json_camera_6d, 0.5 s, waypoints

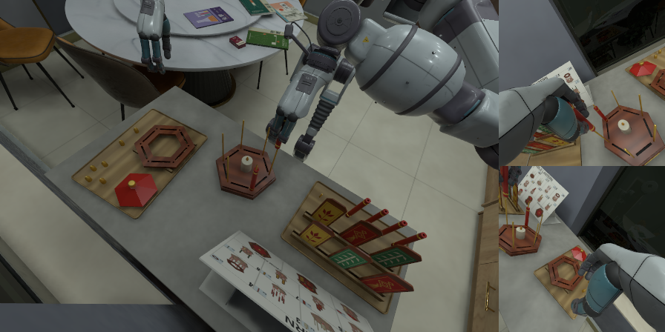R -278 -339 715, -9 52 85, -18 83 -53, 56, tips 21 20 153, 33 96 154, 9 96 154. L 89 -92 590, -12 54 83, 42 -73 54, 5, tips 22 -44 153, 34 -72 155, 9 -67 154. Base. Camera 704, 9 -53 -85
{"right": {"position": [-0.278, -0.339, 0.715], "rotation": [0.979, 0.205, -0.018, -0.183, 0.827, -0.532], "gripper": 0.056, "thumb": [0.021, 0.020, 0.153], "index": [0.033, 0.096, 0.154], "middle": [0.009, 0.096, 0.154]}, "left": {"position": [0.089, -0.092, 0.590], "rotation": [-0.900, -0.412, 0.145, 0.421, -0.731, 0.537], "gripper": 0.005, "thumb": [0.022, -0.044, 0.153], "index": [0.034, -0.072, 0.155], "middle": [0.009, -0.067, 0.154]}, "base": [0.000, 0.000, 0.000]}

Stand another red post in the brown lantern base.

{"right": {"position": [-0.278, -0.339, 0.715], "rotation": [0.979, 0.205, -0.018, -0.183, 0.827, -0.532], "gripper": 0.056, "thumb": [0.021, 0.020, 0.153], "index": [0.033, 0.096, 0.154], "middle": [0.009, 0.096, 0.154]}, "left": {"position": [0.084, -0.036, 0.680], "rotation": [-0.896, -0.426, 0.125, 0.418, -0.714, 0.561], "gripper": 0.000, "thumb": [0.022, -0.049, 0.152], "index": [0.033, -0.068, 0.153], "middle": [0.009, -0.065, 0.153]}, "base": [0.000, 0.000, 0.000]}
